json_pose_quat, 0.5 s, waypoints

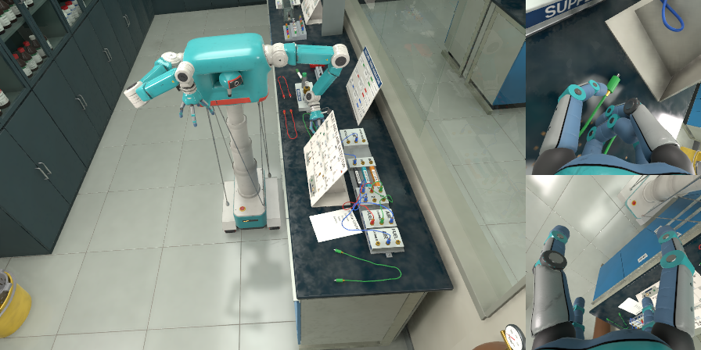R 401 -120 1290, 0 0 -100, 0 100 0, 126, tips 0 -73 123, 72 0 123, 0 72 123, -72 0 123. L 140 489 885, 70 10 -71, 70 12 71, 0, tips 0 -17 96, 20 0 123, 0 17 68, -20 0 124. Base. Camera 1650 225 2226, -67 -4 -74, 3 100 -8
{"right": {"position": [0.401, -0.120, 1.290], "rotation": [0.001, 0.000, -1.000, 0.000], "gripper": 0.126, "thumb": [0.000, -0.073, 0.123], "index": [0.072, 0.000, 0.123], "middle": [0.000, 0.072, 0.123], "ring": [-0.072, 0.000, 0.123]}, "left": {"position": [0.140, 0.489, 0.885], "rotation": [0.253, 0.598, 0.704, 0.288], "gripper": 0.000, "thumb": [0.000, -0.017, 0.096], "index": [0.020, 0.000, 0.123], "middle": [0.000, 0.017, 0.068], "ring": [-0.020, 0.000, 0.124]}, "base": [0.000, 0.000, 0.000]}

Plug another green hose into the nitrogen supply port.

{"left": {"position": [0.150, 0.492, 0.864], "rotation": [0.249, 0.590, 0.711, 0.290], "thumb": [0.000, -0.023, 0.085], "index": [0.019, 0.000, 0.123], "middle": [0.000, 0.018, 0.079]}}
